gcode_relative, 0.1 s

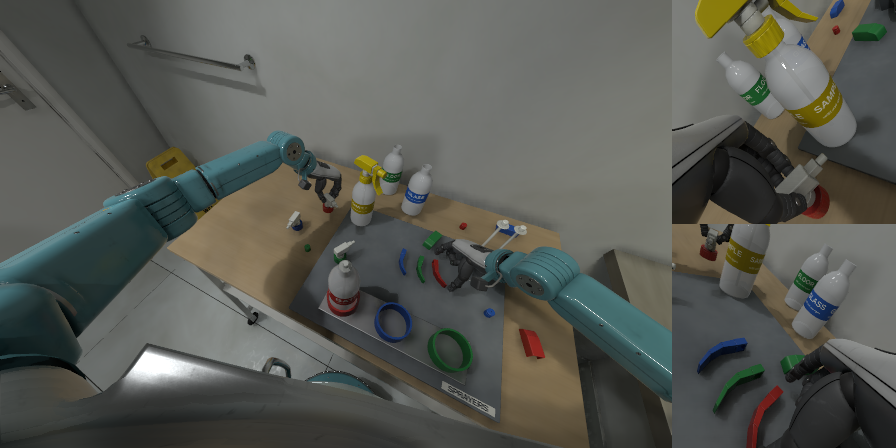R 449 -210 867, -5 20 -98, 97 25 0, 60, tips 15 -3 124, 15 100 125, 6 44 74. L 610 135 903, -4 0 -100, -71 70 3, 13, tips 15 -31 124, 20 -60 125, 4 -58 125. Base. Camera 129 15 1397, 61 12 -78, 20 -98 0

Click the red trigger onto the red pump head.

T1 G91 G1 X-0.1 Y0.5 Z-5.0 A0.0 B0.0 C0.0 S51.2
T1 M100 (thumb) 0.0 1.2 0.0
T2 G91 G1 X0.0 Y0.0 Z0.0 A0.0 B0.0 C0.0 S0.0
